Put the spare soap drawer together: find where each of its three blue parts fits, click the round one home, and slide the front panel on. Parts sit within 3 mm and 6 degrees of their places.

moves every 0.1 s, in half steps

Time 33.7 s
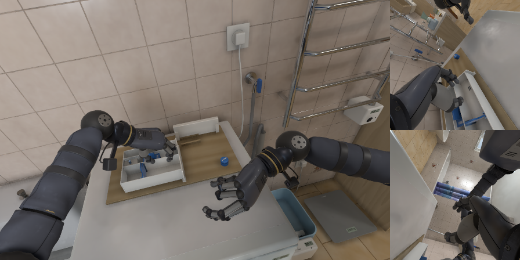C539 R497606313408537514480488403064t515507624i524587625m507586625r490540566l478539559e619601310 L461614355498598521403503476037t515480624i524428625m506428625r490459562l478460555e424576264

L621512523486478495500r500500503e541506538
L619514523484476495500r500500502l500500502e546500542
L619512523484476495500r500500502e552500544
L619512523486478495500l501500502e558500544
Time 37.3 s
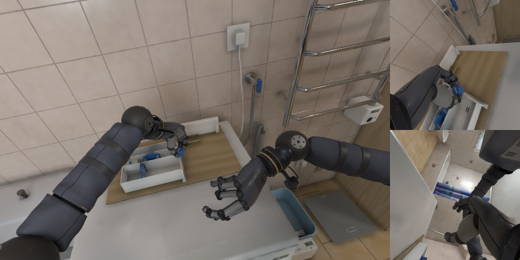C539 R497606313408537514480488403064t515507624i524587625m507586625r490540566l478539559e619601310 L468614363500600500461500408020t516471624i524436625m506435625r490458556l478458551e429575269

L382480499500450500500
L382482499500450500500e465480473
L382482497500450502500
L384484497500450502500
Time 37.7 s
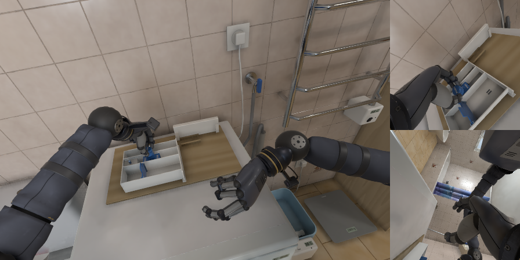C539 R497605313408537514480488403064t515507624i524587625m507586625r490540566l478539559e619601310 L443610363500600500498500400020t516471624i524436625m506435625r490458556l478458551e421572263

L392492500500454500500
L408506500500460500500
L444524500500476500500
L476536499500490502500
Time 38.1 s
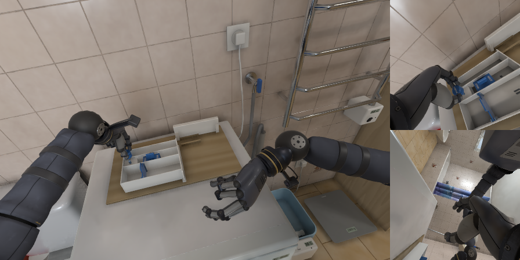C539 R497606313408537514480488403064t515507624i524587625m507586625r490540566l478539559e619601310 L427612363501600500521500402020t516471624i524436625m506435625r490458556l478458551e419571260

L494526500
hold
L500500500500500500500
hold
hold
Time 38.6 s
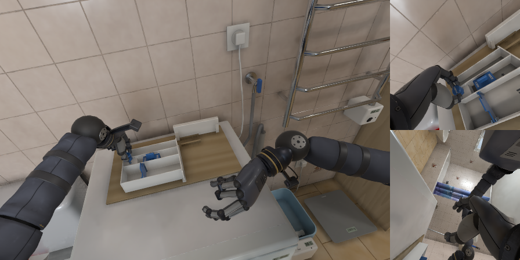C539 R497605313408537514480488403064t515507624i524587625m507586625r490540566l478539559e619601310 L426615363500600500522500403020t516471624i524436625m506435625r490458556l478458551e419573260

L502504498500500498500
L502508498498500496500
L500512498
L500516498
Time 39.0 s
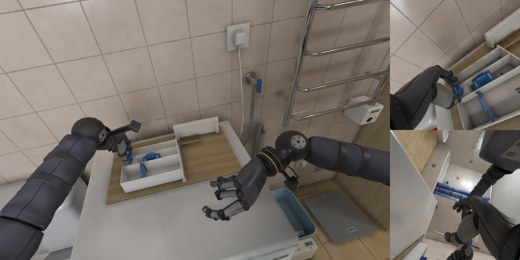C539 R497606313408537514480488403064t515507624i524587625m507586625r490540566l478539559e619601310 L426617363502600499522499403020t516471624i524436625m506435625r490458556l478458551e419573260

L502516500
L500514500
hold
hold
